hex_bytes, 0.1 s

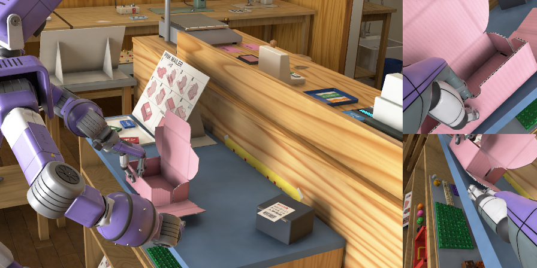R -68 901 1366, 2 97 24, 9 -24 97, 29, tips 56 104 74, 27 143 97, 5 152 102, -17 145 98. L -180 823 1662, 11 99 3, -96 12 -25, 0, tips 15 -39 123, 21 -52 126, 5 -49 124, -13 -46 121. Base. Camera 1670, 1 37 93, 100 -3 0

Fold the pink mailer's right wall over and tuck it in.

800800800800800800B068008008008008008007F37F7806800800800807800804800800800FFF800800800800800800800800800800800800800800800
